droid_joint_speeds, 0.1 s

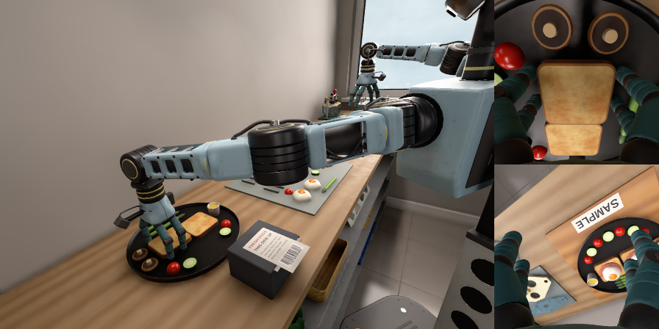R joints 117 31 -105 65 -69 99 122, 564 -215 219, 0 0 -100, 0 100 0, 112, tips 19 -66 131, 19 66 131, -19 66 131, -19 -66 131. L joints 78 102 -89 60 -83 82 -11, 244 738 25, 0 0 -100, 85 52 0, 79, tips 19 47 131, 19 -48 132, -19 -48 132, -19 47 132. Torso joints 649. Base. Camera -271 673 418, 87 -30 -39, -35 -93 -8

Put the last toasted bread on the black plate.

[0.00, 0.00, 0.00, 0.00, 0.00, 0.00, 0.00, 0.00, 0.000, 0.000, 0.000, 0.000, 0.000, 0.000, 0.000, 0.000, 0.000, 0.000, 0.000, 0.000, -0.01, 0.00, 0.01, 0.00, 0.00, 0.00, 0.00, 0.33, 0.000, 0.000, 0.000, 0.000, 0.000, 0.000, 0.000, 0.000, 0.000, 0.000, 0.000, 0.000, 0.000, 0.000, 0.000, 0.00]
